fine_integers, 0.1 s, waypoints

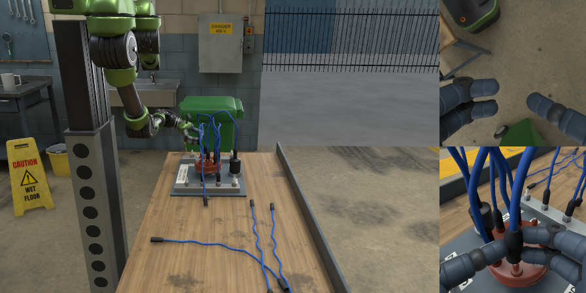R 314 248 179, 70 -58 -42, -64 -77 0, 10, tips 0 -12 128, 12 16 129, -12 14 131. L -106 852 458, -8 -30 -95, -80 59 -12, 26, tips 0 22 130, 12 -21 131, -12 -21 130. Base. Camera 428 -1291 750, -1 93 -36, 100 1 1
31372,24772,17885,22389,-8047,14338,1017,0,-1245,12807,1152,1564,12906,-1152,1400,13097,-10571,85249,45819,12886,-26133,3488,2581,0,2187,12963,1151,-2109,13087,-1152,-2099,13043,0,0,0

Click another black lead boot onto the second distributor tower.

32012,24016,16203,22429,-7993,14406,0,0,405,11937,1152,-295,11560,-1152,-594,11599,-10483,85159,45938,12843,-26136,3410,2663,0,2278,12879,1151,-2123,13082,-1151,-2109,13035,-9,-35,-1
